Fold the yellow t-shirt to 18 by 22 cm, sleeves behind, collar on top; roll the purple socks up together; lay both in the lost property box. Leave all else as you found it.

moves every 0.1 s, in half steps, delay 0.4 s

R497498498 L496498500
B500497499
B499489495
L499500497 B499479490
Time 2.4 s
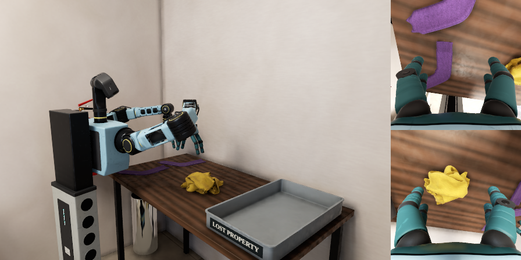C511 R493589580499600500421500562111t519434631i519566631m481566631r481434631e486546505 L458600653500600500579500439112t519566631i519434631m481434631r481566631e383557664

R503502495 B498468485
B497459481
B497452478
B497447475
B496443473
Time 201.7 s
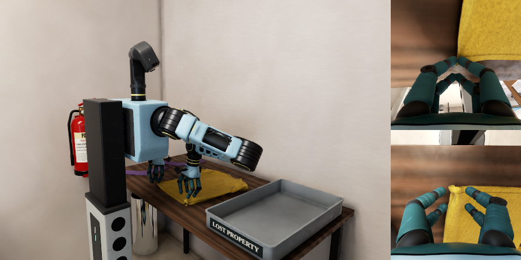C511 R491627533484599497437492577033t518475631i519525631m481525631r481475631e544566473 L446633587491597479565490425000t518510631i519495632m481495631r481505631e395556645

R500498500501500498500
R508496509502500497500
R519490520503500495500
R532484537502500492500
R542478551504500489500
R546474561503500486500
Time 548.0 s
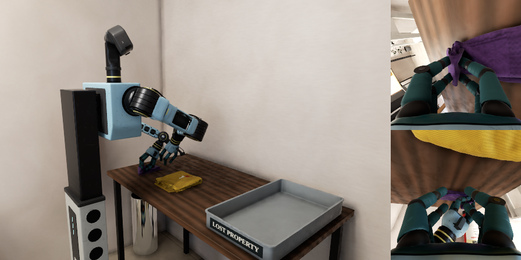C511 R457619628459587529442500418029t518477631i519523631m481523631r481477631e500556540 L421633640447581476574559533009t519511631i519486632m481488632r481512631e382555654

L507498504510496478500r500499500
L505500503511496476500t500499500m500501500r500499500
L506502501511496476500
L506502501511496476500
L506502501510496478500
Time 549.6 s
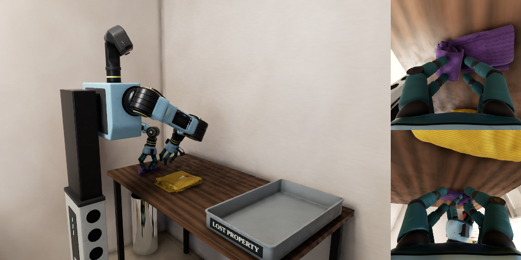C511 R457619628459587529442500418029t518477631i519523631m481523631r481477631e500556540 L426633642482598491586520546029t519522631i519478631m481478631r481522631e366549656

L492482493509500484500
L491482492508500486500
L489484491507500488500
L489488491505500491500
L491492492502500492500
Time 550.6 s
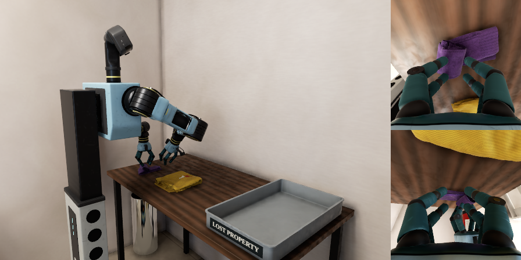C511 R457619628459587529442500418029t518477631i519523631m481523631r481477631e500556540 L423627641504600502588495547028t519522631i519478631m481478631r481522631e353541655

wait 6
L498498496503502499500t500507500i500492500m500493500r500507500
L496498495503504499500t500517500i500483500m500483500r500517500
L491498495501506498500
L491498495501506498500
L490498497502506497500
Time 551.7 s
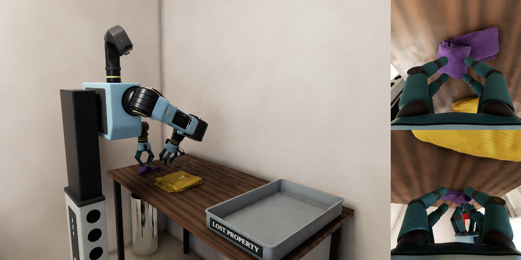C511 R457619628459587529442500418029t518477631i519523631m481523631r481477631e500556540 L423627641505600502588495547028t519522631i519478631m481478631r481522631e352541655

L493498496502506497500t500501500
L493498496502506497500
L491498495501506498500i500499500
L491498495502508497500
L491498495502508497500
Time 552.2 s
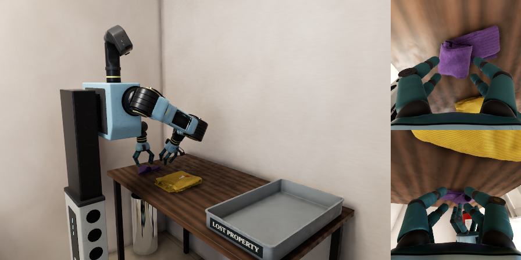C511 R457619628459587529442500418029t518477631i519523631m481523631r481477631e500556540 L422627641506600503590493543060t519539631i519462631m481462631r481538631e350540654

L491498495502510497500
L491500495502510497500
L493502496502508497500
L495504497502504497500
L495504497
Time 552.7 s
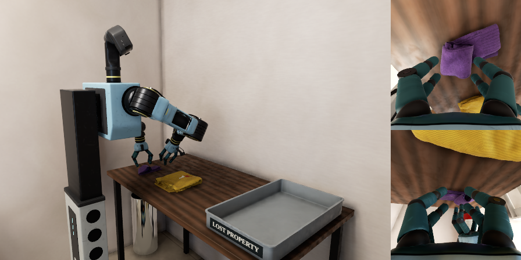C511 R457619628459587529442500418029t518477631i519523631m481523631r481477631e500556540 L420626641509600504592490538062t519539631i519461631m481461631r481539631e348538654

L497504498501500498500
L498506496
L499506497501500498500
L499506497
L499506497
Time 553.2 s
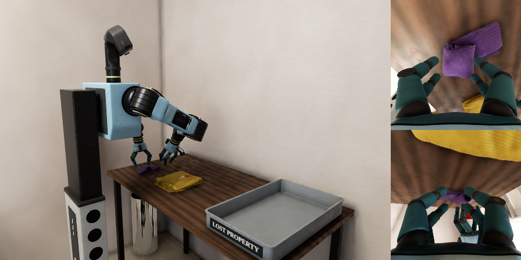C511 R457619628459587529442500418029t518477631i519523631m481523631r481477631e500556540 L419627640512599505593488534062t519539631i519461631m481461631r481539631e346537653

hold
hold
hold
L499504497
L499508497
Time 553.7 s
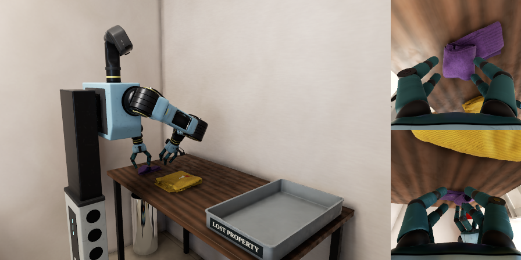C511 R457619628459587529442500418029t518477631i519523631m481523631r481477631e500556540 L419629640513599505593487534062t518539631i519461631m481461631r481539631e346538653

L499516497
L499520497
L499522497499500497500
L499522497
L498518496
L499514497
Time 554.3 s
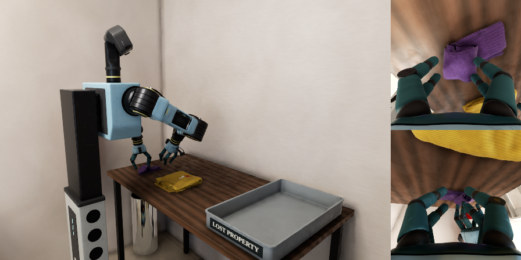C511 R457619628459587529442500418029t518477631i519523631m481523631r481477631e500556540 L419630640512599505593487534062t519539631i519461631m481461631r481539631e347539653

hold
hold
hold
hold
L499500497
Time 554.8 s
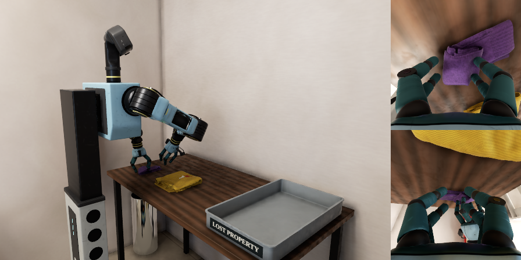C511 R457619628459587529442500418029t518477631i519523631m481523631r481477631e500556540 L418635640514599504593486534062t518539631i519461631m481461631r481539631e348540653

L499502497
L499506497
L499508497502500501500
L501510498
hold
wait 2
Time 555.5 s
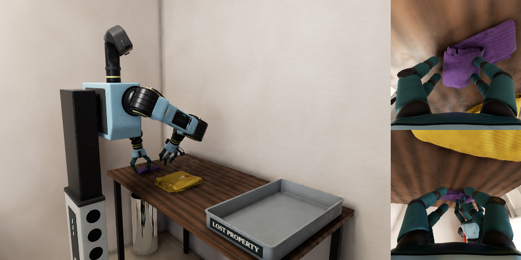C511 R457619628459587529442500418029t518477631i519523631m481523631r481477631e500556540 L418636640514599505593486534062t518539631i519461631m481461631r481539631e348541653

L495500497t500495500i500505500m500505500r500495500
L493500496501500498500
L491498495500500496500t500495500m500505500
L491498495t500495500i500505500m500505500r500495500
L491498495502500497500t500495500i500505500m500505500r500495500
L494500494502500497500t500495500i500505500m500505500r500495500
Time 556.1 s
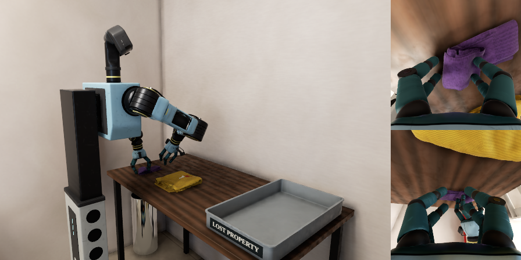C511 R457619628459587529442500418029t518477631i519523631m481523631r481477631e500556540 L418637640513599505593486533059t518538631i519463631m481463631r481538631e348542653

L494500494502500497500t500495500i500505500m500505500r500495500
L493500496500500496500t500495500i500505500m500505500r500495500
L491500495500500496500t500495500i500505500m500505500r500495500
L491500495500500496500t500495500i500505500m500505500r500495500
L492500493503500495500t500494500i500506500m500505500r500495500
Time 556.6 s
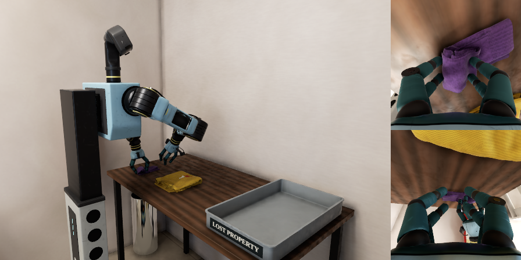C511 R457619628459587529442500418029t518477631i519523631m481523631r481477631e500556540 L417637639516598506593482533045t519531631i519470631m481469631r481531631e346540652

L491498495504500493500t500494500i500506500m500505500r500495500
L491498495502500492500t500494500i500506500m500505500r500495500
L491500495502500492500t500494500i500506500m500505500r500495500
L491500495502500492500t500494500i500506500m500505500r500495500
L491500495503500490500t500494500i500506500m500505500r500494500
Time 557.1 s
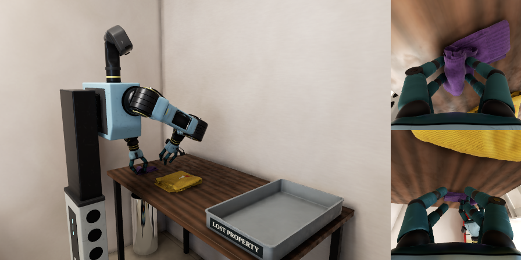C511 R457619628459587529442500418029t518477631i519523631m481523631r481477631e500556540 L415637639520598507592479533032t519525631i519476631m481476631r481525631e345539652

L492500493503500490500t500493500i500506500m500505500r500494500
L492500493503500490500t500493500i500506500m500506500r500494500
L491500495503500490500t500492499i500507500m500506500r500494500
L493500496504500493500i500507499m500506499r500493499
Lt500497498i500508499m500507499r500493499
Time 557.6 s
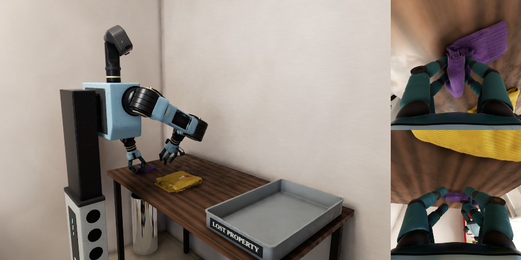C511 R457619628459587529442500418029t518477631i519523631m481523631r481477631e500556540 L414637638526596509590472533018t518518632i519483632m481481631r481520632e342537651

L498500496501500498500i500504498m500507499r500492499
Lr500492499
Li500504498m500503499r500496498
Lt500494498i500510497m500508497r500491496
Lt500490497i500515495m500513495r500486494
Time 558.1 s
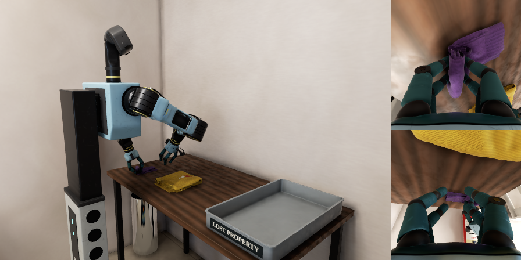C511 R457619628459587529442500418029t518477631i519523631m481523631r481477631e500556540 L413637638531594511589467532012t518515632i519487633m481486632r481516632e340536650

Lt500488496i500517493m500516493r500483493
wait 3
L500496500499498506500
L502492501496496511500
L504484500493496521500
L505480498490496529500
L505476498487496534500
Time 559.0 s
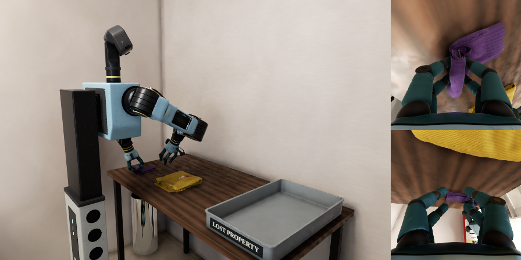C511 R457619628459587529442500418029t518477631i519523631m481523631r481477631e500556540 L413637638532594511589466532009t518515632i519490631m481488631r481514632e340535650

L505478498486494536500
L507478499485494535500
L504478500485492535500e547516518
L506478501486492533500e547514518
L506480501486492533500m500514494e551518515
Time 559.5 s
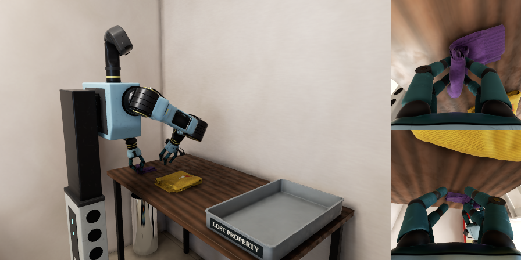C511 R457619628459587529442500418029t518477631i519523631m481523631r481477631e500556540 L413634638516598506592483536008t518514632i519490631m481488631r481514632e343537651

L506484501485492535500e550524512
L507486504485492535500
L507492504485492535500
L509496505484492532500
L509498508484490532500
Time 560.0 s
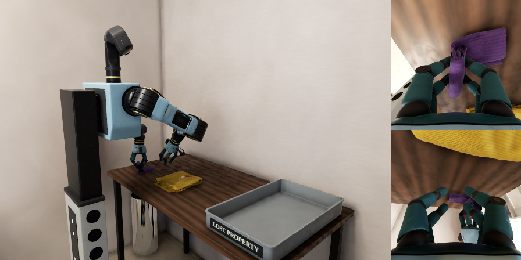C511 R457619628459587529442500418029t518477631i519523631m481523631r481477631e500556540 L413630639491599495590511542008t518514632i519489632m481488631r481513632e352541655

L511498509484488532500
L513500510484488532500
L513502510483488530500
L515506513486486524500
L516512516490486517500
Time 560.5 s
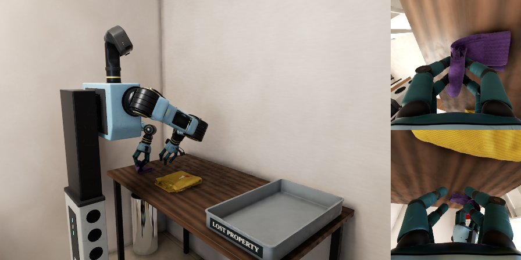C511 R457619628459587529442500418029t518477631i519523631m481523631r481477631e500556540 L414628640467592481581538544008t518514631i519489632m481487632r481513631e363546656

L517516514493486512500
L515520513496488507500
L511518509
L509514505501496503500
hold
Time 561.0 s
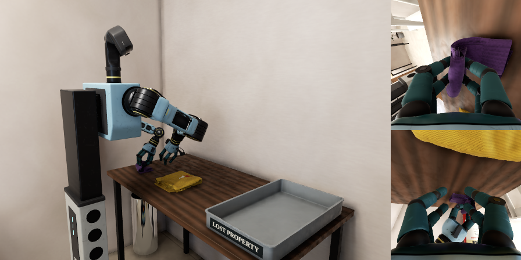C511 R457619628459587529442500418029t518477631i519523631m481523631r481477631e500556540 L417629643451581466566559546008t518513631i519489632m481487632r481512631e375551656

hold
hold
hold
hold
hold
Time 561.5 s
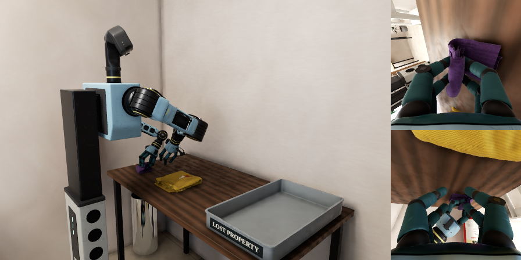C511 R457619628459587529442500418029t518477631i519523631m481523631r481477631e500556540 L420633645450578462561563548008t518513631i519489632m481487632r481512631e380554654

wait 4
L502498501503500495500t500491497i500514494m500513494r500487495
L503496502507500488500t500498498i500505496m500505496r500496497
L507494504511498485500t500508500i500492499m500493499r500508500
L507494504512498484500t500512500i500486499m500488499r500514500
L509496505512500484500t500512500i500485500m500487500r500514501
L509496505512500484500r500511500
L510498503514500483500t500503500i500495500m500496500r500504500
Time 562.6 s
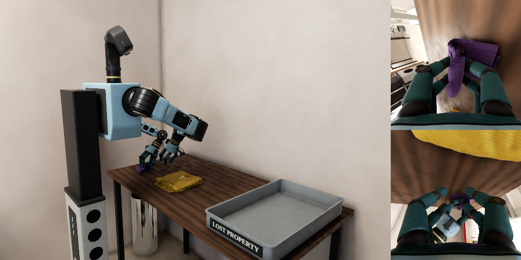C511 R457619628459587529442500418029t518477631i519523631m481523631r481477631e500556540 L420633646452580463563560549009t518514631i519488632m481486632r481512631e379553655

L508498502514500483500i500499500
L508498502514500483500t500499500r500499500
L507498504513500482500i500501500m500501500
L507498504513500482500r500499500
L508500502512500484500
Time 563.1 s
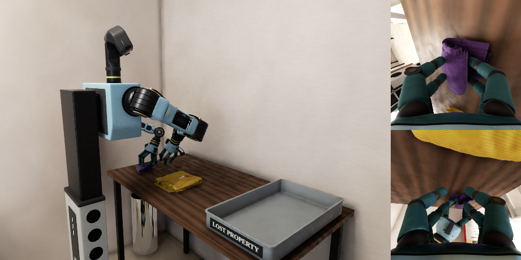C511 R457619628459587529442500418029t518477631i519523631m481523631r481477631e500556540 L422633648463588471570547554038t518527631i519473631m481473631r481527631e374551656

L506500501509500489500
hold
hold
hold
L500498500
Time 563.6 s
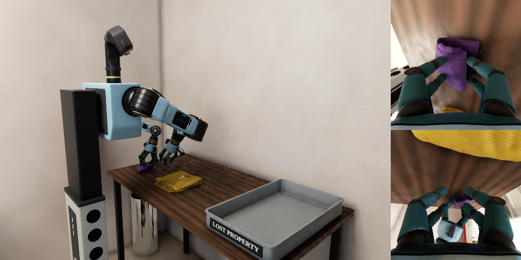C511 R457619628459587529442500418029t518477631i519523631m481523631r481477631e500556540 L424633649475595480575532558036t518526631i519474631m481474631r481527631e368549656

L502500501501500498500
L507502504502500497500
L509502505505500496500
L512502507506500494500
L512500507506500494500
L512500507504500493500
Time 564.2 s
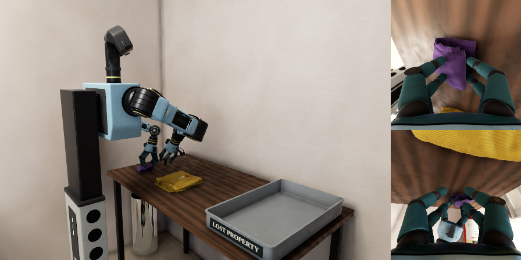C511 R457619628459587529442500418029t518477631i519523631m481523631r481477631e500556540 L425633650478596482576529559036t518526631i519474631m481474631r481527631e368548656

L512500507503500495500
L512500507505500496500
L513498505505500496500
L510498503505500496500
L506498501
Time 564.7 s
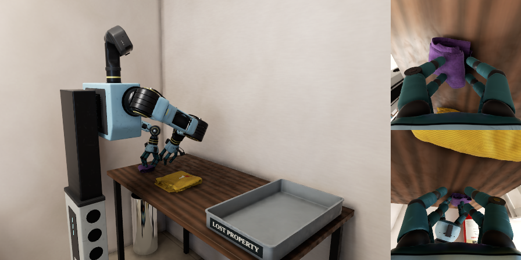C511 R457619628459587529442500418029t518477631i519523631m481523631r481477631e500556540 L428634652481597485577524560036t518526631i519474631m481474631r481527631e368549656

hold
L501498498501500498500
hold
hold
hold
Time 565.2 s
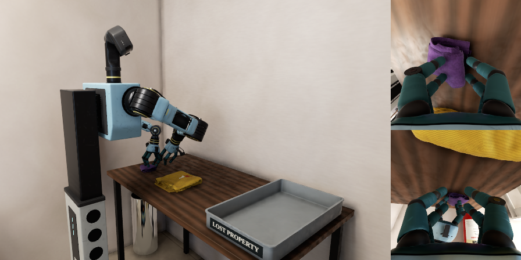C511 R457619628459587529442500418029t518477631i519523631m481523631r481477631e500556540 L430634653484598488577520560036t518526631i519474631m481474631r481527631e369549656

hold
L503496499501500498500
L504492500502500497500
L506486501505500496500
L505482503506500494500
L505478503507500492500
L503476502505500491500
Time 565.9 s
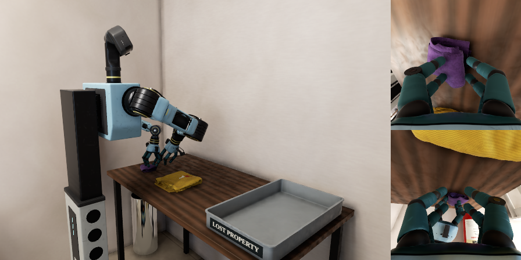C511 R457619628459587529442500418029t518477631i519523631m481523631r481477631e500556540 L431633654485598488577519560036t518526631i519474631m481474631r481527631e368549656

L502474501505500491500
L499474502506500494500
L499474502506500494500
L499474502506500494500
L499474502504500493500
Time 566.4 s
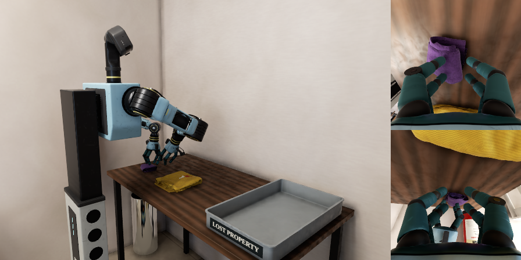C511 R457619628459587529442500418029t518477631i519523631m481523631r481477631e500556540 L432629655491599492578512561036t518526631i519474631m481474631r481527631e366547657

L496474502504500493500
L495474504503500495500
L495474504505500496500
L495474504505500496500
L495476504505500496500
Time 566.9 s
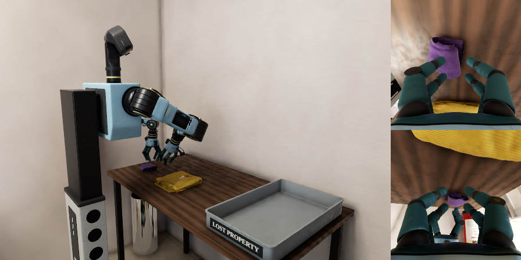C511 R457619628459587529442500418029t518477631i519523631m481523631r481477631e500556540 L432624656496600496579506561036t518526631i519474631m481474631r481527631e362544657

L495480504
L496486502502500497500
hold
L498496499
hold
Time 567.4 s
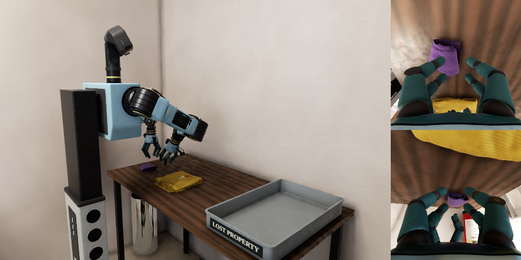C511 R457619628459587529442500418029t518477631i519523631m481523631r481477631e500556540 L431619657499600500579501562036t518526631i519474631m481474631r481527631e358541657

hold
R499498497 L499496497
Re502504501 Le503502502
R499496497e503508502 Le501508503
Re507516499 Le499518502
Re509520500 Le497524501
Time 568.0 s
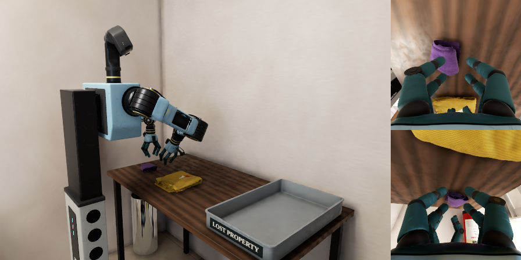C511 R457619628459587529442500418029t518477631i519523631m481523631r481477631e500556540 L431617658500600500579500561036t518526631i519474631m481474631r481527631e357540657

Re509524500 Le496530502
Re511528501 Le496532502
Re511528501 Le496534502
R499498497e508528502 Le497534501
Re506524501 Le499532502
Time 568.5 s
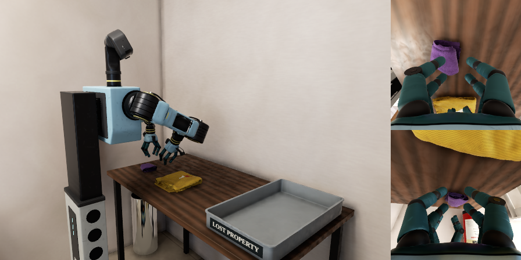C511 R457618628459587529442500418029t518477631i519523631m481523631r481477631e501558540 L430617658500600500579500561036t518526631i519474631m481474631r481526631e356542657

R499500497e505520503 L499500497e500528500
Re503516502 Le502522501
hold
hold
hold
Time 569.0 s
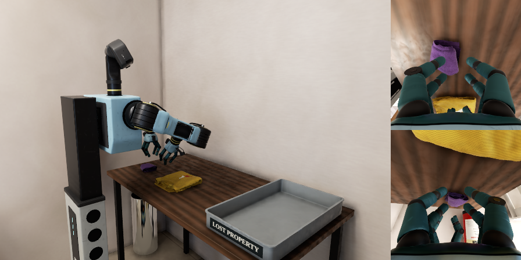C511 R457618628459587529442500418029t518477631i519523631m481523631r481477631e504564539 L430617658501600500579499561036t518526631i519474631m481474631r481526631e355548657

hold
R498500496 L498500495
R495500493 L495500493 B503500500
R489500487 L491500488 B506501500
R487500483 L487500483 B509501500
R483500481 L483500481 B511501500
R479498477 L478498478 B513501500
